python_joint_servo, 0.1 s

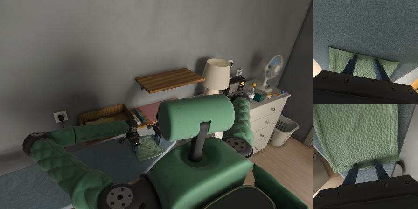R joints 87 57 -106 119 -98 68 -27, 648 -239 -4, 0 13 -99, 100 -1 0, 46. L joints 85 26 -103 110 81 -70 -5, 652 -63 -5, 0 -12 -99, 100 -2 0, 47. Torso joints 724. Base. Camera -256 344 975, 72 -45 -53, -50 -86 4
right.servo_j([1.521, 0.997, -1.852, 2.082, -1.710, 1.187, -0.463])
right.gripper.move(0.046)
left.servo_j([1.486, 0.452, -1.797, 1.920, 1.411, -1.228, -0.095])
left.gripper.move(0.047)
torso.move(0.724)
base.move(0.000, 0.000, 0.000)

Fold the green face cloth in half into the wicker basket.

right.servo_j([1.518, 0.997, -1.853, 2.080, -1.711, 1.185, -0.464])
right.gripper.move(0.041)
left.servo_j([1.483, 0.452, -1.798, 1.918, 1.409, -1.227, -0.096])
left.gripper.move(0.041)
